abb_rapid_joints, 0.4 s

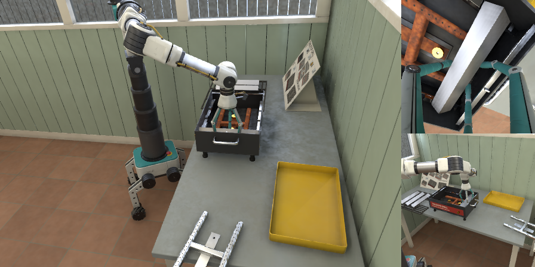R joints 46 98 -75 83 -84 62 -75, 313 -665 118, -3 -5 -100, -48 -87 6, 70, tips 0 -48 199, 32 19 199, -33 19 199. Torso joints 455. Base. Camera -56 -1719 908, 19 80 -57, 96 -28 -9
MoveAbsJ [45.6,97.6,-75.5,83.0,-84.2,62.1,-75.4], vmax, fine, tool0;
g_MoveTo 69.6;
Set_thumb [0.0,-48.0,198.9];
Set_index [32.5,19.1,199.0];
Set_middle [-32.6,19.2,199.0];
Set_torso [454.5];
Set_base [0.0,0.0,0.0];

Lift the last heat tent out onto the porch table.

MoveAbsJ [48.3,102.1,-68.5,87.4,-84.4,71.6,-74.4], vmax, fine, tool0;
g_MoveTo 47.5;
Set_thumb [0.0,-25.7,195.9];
Set_index [15.4,9.1,195.0];
Set_middle [-15.8,9.0,195.0];
